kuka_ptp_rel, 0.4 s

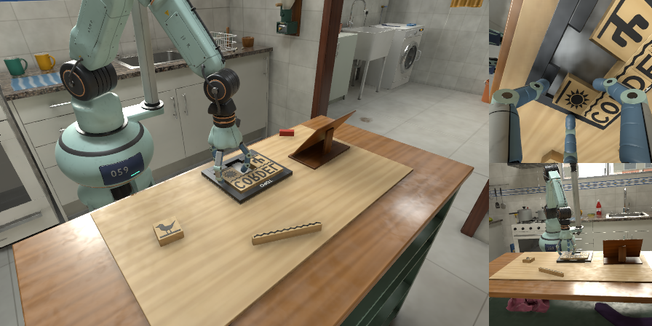R joints -25 27 112 -7 34 31, 397 198 44, 0 0 -100, 100 0 0, 77, tips 0 -45 147, 41 24 147, -41 24 147. Torso joints 269. Base. Camera 954 -209 496, -65 55 -53, 66 75 -2

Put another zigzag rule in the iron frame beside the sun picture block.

PTP_REL {A1 -0.11, A2 -1.71, A3 -0.29, A4 0.30, A5 2.01, A6 -0.26}
GRIP(74.7)
